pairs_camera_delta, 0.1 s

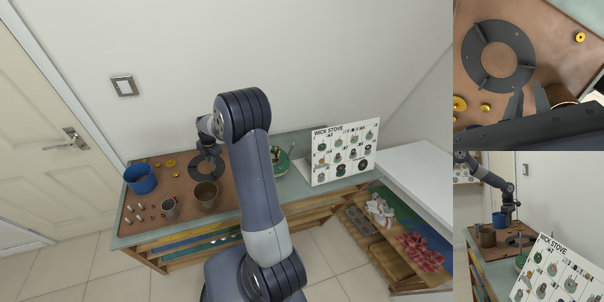R -77 52 796, 1 70 71, 85 36 -38, 21. Base. Head -16 45. Camera 747, 0 -70 -71

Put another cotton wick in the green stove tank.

position x=-48 y=+17 z=-13 rotation rx=+0.0 ry=+0.4 rz=+1.0 | base forward=+0 left=+0 turn_left=+0.0
